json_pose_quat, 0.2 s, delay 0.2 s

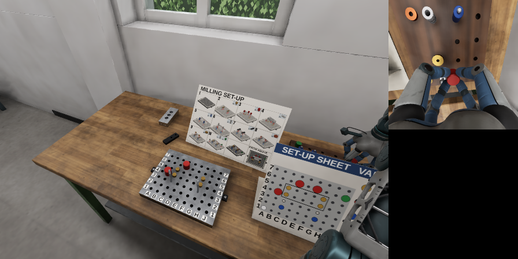R 699 -222 955, 7 -1 -100, 66 -75 6, 25, tips 0 -22 156, 21 0 157, 0 22 157, -22 0 157. Base. Head 24 43. Camera 16 196 1553, 67 30 -68, 41 -91 0
{"arm": {"position": [0.699, -0.222, 0.955], "rotation": [0.019, 0.936, 0.351, 0.033], "gripper": 0.025, "thumb": [0.000, -0.022, 0.156], "index": [0.021, 0.000, 0.157], "middle": [0.000, 0.022, 0.157], "ring": [-0.022, 0.000, 0.157]}, "base": [0.000, 0.000, 0.000], "head": [0.420, 0.750]}

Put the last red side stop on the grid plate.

{"arm": {"position": [0.654, -0.140, 0.988], "rotation": [0.015, 0.892, 0.451, 0.021], "gripper": 0.010, "thumb": [0.000, -0.013, 0.152], "index": [0.003, 0.000, 0.148], "middle": [0.001, 0.004, 0.148], "ring": [-0.004, 0.000, 0.148]}, "head": [0.418, 0.750]}
